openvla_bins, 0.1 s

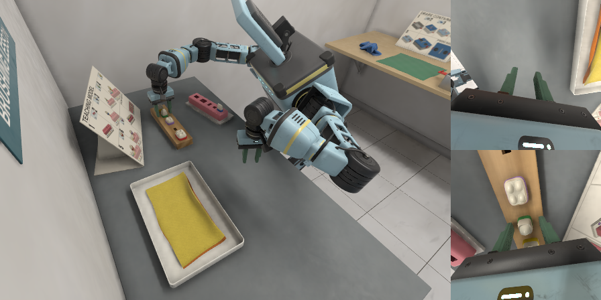R -305 -187 1168, -4 71 70, -83 36 -42, 52. L 92 32 857, -5 72 69, -99 4 -11, 35. Base. Camera 751, 4 -72 -70

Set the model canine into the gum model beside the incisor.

128 128 128 128 128 128 121 128 128 128 128 128 128 80 128 128 128
